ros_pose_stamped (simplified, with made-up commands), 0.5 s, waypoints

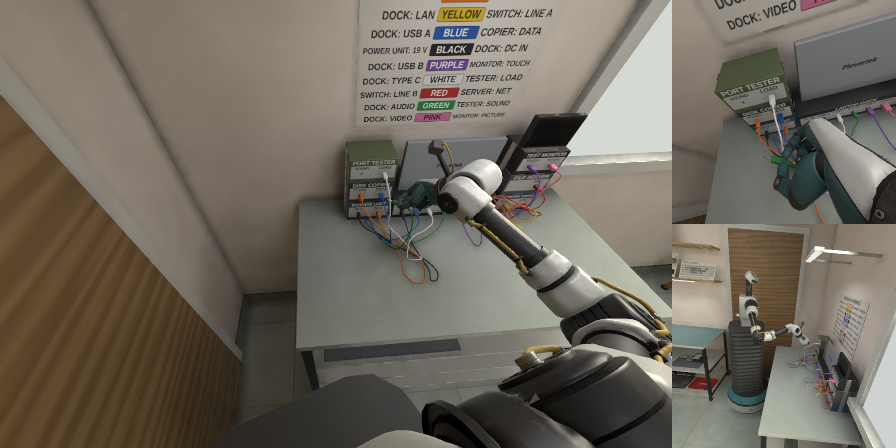R 495 -381 1007, 26 67 -70, 72 -61 -32, 0, tips 17 35 107, 18 56 109, 7 45 62, -10 43 56, -22 42 51. Base. Head -21 47. Camera 71 -35 1498, 63 -25 -74, -37 -93 0
pose: {position: {x: 0.4953, y: -0.3812, z: 1.0067}, orientation: {x: -0.859, y: -0.335, z: -0.261, w: 0.287}}
gripper: {position: 0.0000}
thumb: {thumb_x: 0.0174, thumb_y: 0.0355, thumb_z: 0.1065}
index: {index_x: 0.0185, index_y: 0.0558, index_z: 0.1087}
middle: {middle_x: 0.0066, middle_y: 0.0448, middle_z: 0.0623}
ring: {ring_x: -0.0101, ring_y: 0.0432, ring_z: 0.0559}
little: {little_x: -0.0219, little_y: 0.0421, little_z: 0.0511}
base: {forward: 0.0000, left: 0.0000, turn_left: 0.000}
head: {pan: -0.375, tilt: 0.813}

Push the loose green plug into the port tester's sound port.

pose: {position: {x: 0.5511, y: -0.3479, z: 1.0274}, orientation: {x: -0.925, y: -0.038, z: -0.290, w: 0.241}}
gripper: {position: 0.0006}
thumb: {thumb_x: 0.0205, thumb_y: 0.0558, thumb_z: 0.0942}
index: {index_x: 0.0234, index_y: 0.0357, index_z: 0.0931}
middle: {middle_x: 0.0066, middle_y: 0.0448, middle_z: 0.0622}
ring: {ring_x: -0.0102, ring_y: 0.0435, ring_z: 0.0557}
little: {little_x: -0.0216, little_y: 0.0421, little_z: 0.0512}
head: {pan: -0.377, tilt: 0.813}
